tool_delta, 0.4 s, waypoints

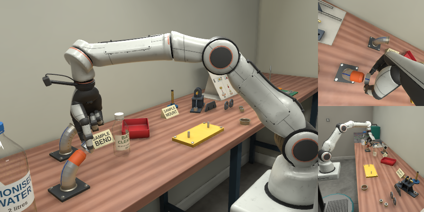R -254 396 883, 22 90 -38, -39 44 81, 25, tips 21 35 176, 21 98 178, 9 64 89, -14 60 80, -31 60 72. Base. Camera 525, -1 29 96, 100 4 0

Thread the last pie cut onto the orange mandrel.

R506500504497497494485t501511498i501490498m500500500r500500500l501500500 B500500500
